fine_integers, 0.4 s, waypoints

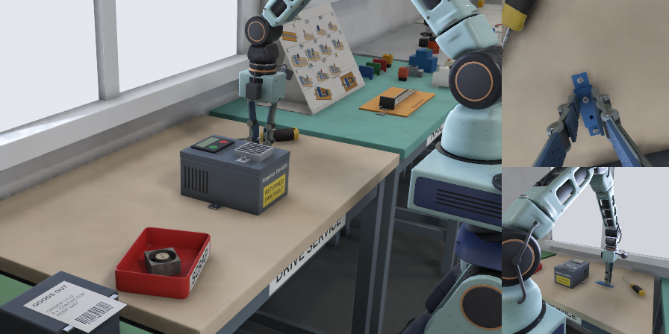R 538 -48 36, -1 0 -100, -100 -2 1, 21. Base. Camera -253 1296 593, 48 -80 -36, -85 -53 3
53761,-4846,3578,22427,-21934,-79,2056,0,0,0

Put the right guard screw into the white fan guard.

53712,-4854,3184,22452,-21959,-33,2056,-3,18,0
